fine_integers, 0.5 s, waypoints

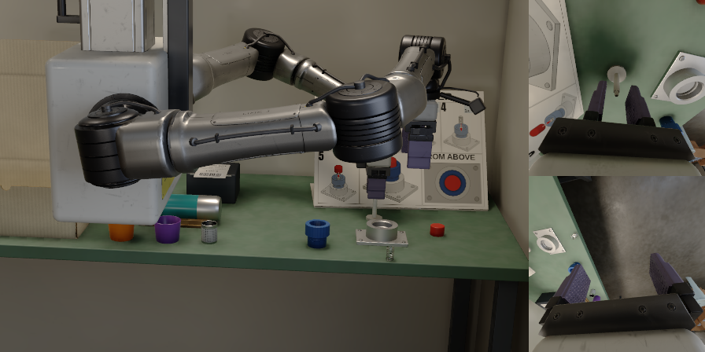R 521 24 274, 0 0 -100, 0 -100 0, 94. L 491 449 70, 0 0 -100, 0 -100 0, 32. Camera 327 -1500 675, -5 96 -28, 100 5 2
52114,2404,27388,31414,0,7,9400,49071,44890,7018,-31373,-14,-5,3233

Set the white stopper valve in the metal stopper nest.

52101,2407,27386,31415,1,6,9400,49064,44927,5224,-31415,-8,3,33
